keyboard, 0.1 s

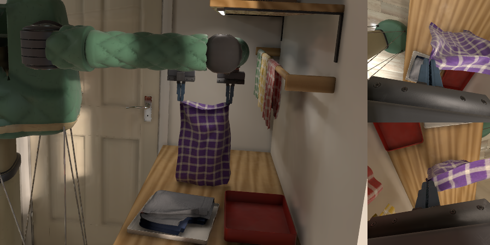R 203 325 1769, 0 100 0, -100 0 9, 2. L 1 326 1785, 0 100 0, 100 0 -9, 2. Base. Camera 1529, 1 23 97, 100 -5 0

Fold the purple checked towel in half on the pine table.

R> a2 r13 s7 x2 L> a2 r13 s7 x2
